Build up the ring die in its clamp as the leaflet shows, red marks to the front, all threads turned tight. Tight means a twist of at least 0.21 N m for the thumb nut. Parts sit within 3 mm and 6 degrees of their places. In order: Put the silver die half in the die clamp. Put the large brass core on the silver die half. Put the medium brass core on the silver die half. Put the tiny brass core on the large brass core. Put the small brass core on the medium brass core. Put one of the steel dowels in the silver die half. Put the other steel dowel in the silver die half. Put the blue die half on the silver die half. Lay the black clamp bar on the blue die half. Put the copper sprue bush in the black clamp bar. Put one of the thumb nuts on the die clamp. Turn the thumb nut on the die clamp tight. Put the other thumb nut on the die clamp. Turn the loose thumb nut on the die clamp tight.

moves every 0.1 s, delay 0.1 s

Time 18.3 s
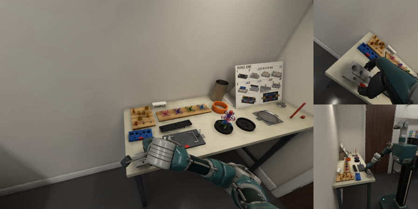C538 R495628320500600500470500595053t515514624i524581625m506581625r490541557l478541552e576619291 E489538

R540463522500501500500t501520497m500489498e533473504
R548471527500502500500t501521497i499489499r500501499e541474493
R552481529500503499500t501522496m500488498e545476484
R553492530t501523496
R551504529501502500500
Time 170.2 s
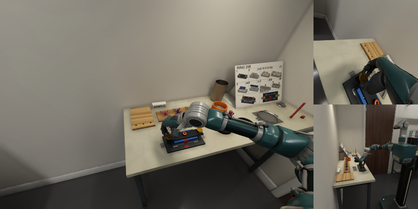C538 R518623340502600498443502582022t514529624i524566625m506565625r490541557l479541552e607578289 E489538

R497499499501554499500
R497499499502556498500t502508498i499497499m500497499
R497499500502557498500t499500500i500500501m500499500r501499501l500499501
R497499500501544499500t500499500i500501500m500501500e461509527
R498498499501522499500t501499500i500502500m500502500
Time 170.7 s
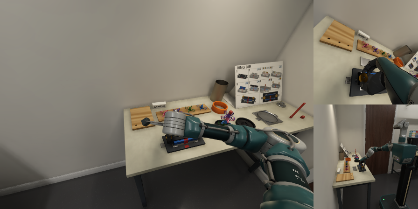C538 R518623340501600499536501593024t513527624i524567625m506566625r490541557l478541551e588587304 E489538

Rt501499500i500503500m500502500
Rt501498500i500503500m500502500
Rt501494500i500505500m500506500r500499502l501500502
Rm500505500l500500503
R499500500500496500500r499501505l500499503
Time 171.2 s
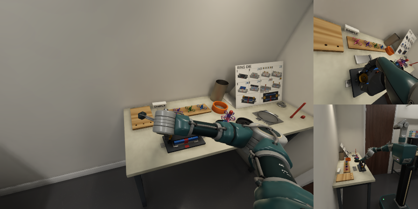C538 R518623340501600499546500589034t515523624i524572625m506571625r491540559l478540553e586587305 E489538

R499500500500477500500m501501500r499500504l501498503
R500500499500456500500r500499503l501498503
R501499498499446501500r500499503
R500498498499445501500l500500502e541480466
R499499499500448501500
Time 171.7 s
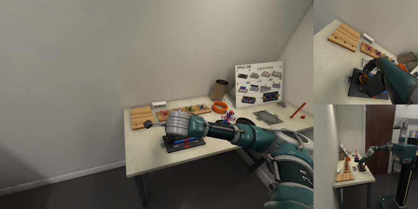C538 R518623340502600498484502599038t515520624i524573625m507573625r490539564l479538557e603580294 E489538

R499499499500452502500r500501501e523481478
R499499499500455502500r500501501l500501501
R500498500500457502500
R500499500500457501500r500500501
R499499500500456501500
